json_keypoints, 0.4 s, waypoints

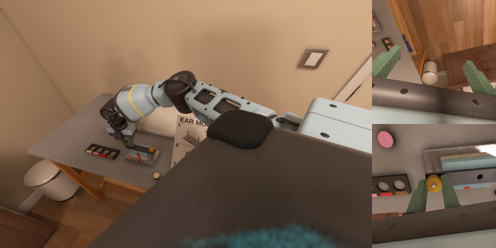R 593 -188 882, 0 0 -100, -82 -57 0, 25. L 458 176 1281, 0 0 -100, 0 100 0, 110. Base. Head -47 44. Camera 92 -60 1429, 49 -53 -69, -74 -68 0
{"right": {"points": [593.0, -188.2, 1001.9, 611.3, -175.0, 881.9, 574.2, -200.7, 881.9]}, "left": {"points": [458.0, 175.8, 1400.8, 458.4, 240.5, 1280.6, 458.4, 110.5, 1281.0]}, "base": [0.0, 0.0, 0.000], "head": [-0.827, 0.764]}

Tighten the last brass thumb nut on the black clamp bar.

{"right": {"points": [593.3, -189.4, 1002.3, 603.0, -185.8, 882.4, 584.3, -193.4, 882.3]}, "left": {"points": [458.8, 175.2, 1401.0, 458.9, 240.1, 1281.0, 459.0, 110.1, 1281.0]}, "base": [0.2, 0.0, 0.001], "head": [-0.824, 0.764]}
